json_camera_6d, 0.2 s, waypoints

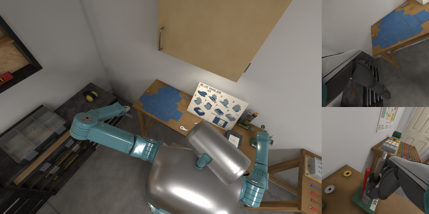R 826 271 1143, 15 18 97, 90 38 -21, 17, tips 18 25 107, 17 68 108, 7 45 62. L -255 79 1096, -6 70 71, -11 71 -70, 96, tips 15 12 123, 21 -106 124, 4 -106 125. Base. Camera 1149, 4 -57 -82
{"right": {"position": [0.826, 0.271, 1.143], "rotation": [0.405, -0.908, 0.108, 0.902, 0.377, -0.211], "gripper": 0.017, "thumb": [0.018, 0.025, 0.107], "index": [0.017, 0.068, 0.108], "middle": [0.007, 0.045, 0.062]}, "left": {"position": [-0.255, 0.079, 1.096], "rotation": [0.992, 0.120, -0.029, -0.106, 0.705, -0.701], "gripper": 0.096, "thumb": [0.015, 0.012, 0.123], "index": [0.021, -0.106, 0.124], "middle": [0.004, -0.106, 0.125]}, "base": [0.000, 0.000, 0.000]}

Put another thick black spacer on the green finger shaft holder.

{"right": {"position": [0.827, 0.270, 1.143], "rotation": [0.405, -0.908, 0.108, 0.902, 0.377, -0.211], "gripper": 0.020, "thumb": [0.018, 0.022, 0.107], "index": [0.017, 0.070, 0.108], "middle": [0.007, 0.045, 0.062]}, "left": {"position": [-0.255, 0.079, 1.096], "rotation": [0.992, 0.120, -0.029, -0.106, 0.705, -0.701], "gripper": 0.096, "thumb": [0.015, 0.012, 0.123], "index": [0.021, -0.106, 0.124], "middle": [0.004, -0.106, 0.125]}, "base": [0.000, 0.000, 0.000]}
